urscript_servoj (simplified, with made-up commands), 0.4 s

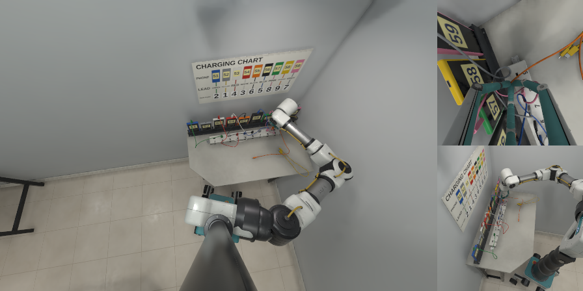R joints 68 48 -76 103 62 -86 -95, 639 -265 84, 21 -7 -97, -83 52 -22, 0, tips 0 -4 200, 5 5 200, -3 4 200. Torso joints 429. Base. Camera 38 2 1078, 35 8 -93, 20 -98 -1
servoj([1.1787, 0.8351, -1.3302, 1.7964, 1.0782, -1.5045, -1.6494])
rq_move(255)
set_thumb([0.000, -0.004, 0.200])
set_index([0.005, 0.005, 0.200])
set_middle([-0.003, 0.004, 0.200])
set_torso([0.429])
set_base([0.000, 0.000, 0.0000])

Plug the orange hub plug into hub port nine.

servoj([1.1783, 0.8353, -1.3303, 1.7974, 1.0777, -1.5045, -1.6484])
rq_move(221)
set_thumb([0.000, 0.015, 0.192])
set_index([-0.016, -0.009, 0.190])
set_middle([0.018, -0.010, 0.190])
set_base([0.000, 0.000, -0.0003])
